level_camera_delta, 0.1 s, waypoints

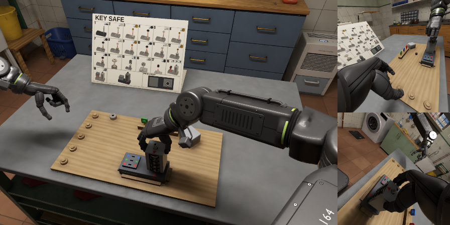R -37 509 393, 1 100 1, -97 0 24, 45, tips 13 11 105, 20 68 105, 5 68 105, -9 35 47, -18 35 43. L -352 497 528, 33 85 -42, -79 0 -62, 28, tips 12 -12 104, 12 -68 106, 5 -36 62, -8 -34 56, -18 -33 50. Base. Camera 638, 0 69 73, 100 1 0

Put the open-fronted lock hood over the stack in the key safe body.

R500504500500500501486t501523496i499488498m500488497r500499501l500500500 L500499500500500500501t500500500i500500500m500500500r500500500l500500499 B500500500
